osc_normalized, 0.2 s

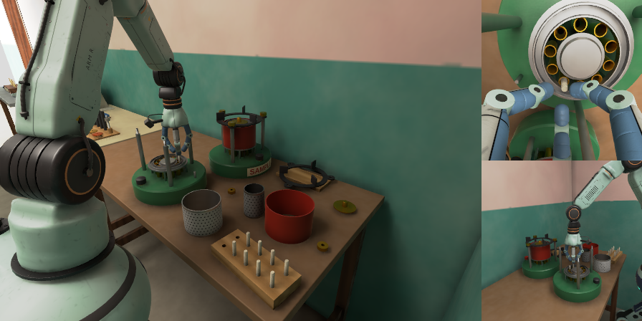R 405 119 147, 1 0 -100, 75 66 0, 22, tips 0 -19 146, 16 9 146, -16 9 147. Base. Camera -246 -485 506, 79 44 -43, 48 -88 -2

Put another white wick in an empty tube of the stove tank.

[-0.067, -0.155, 0.068, 0.000, -0.003, -0.082, 0.66, 0.000, 0.000, 0.000, -0.006, 0.001, -0.001, 0.006, -0.002, -0.001, 0.000, 0.000, 0.000]
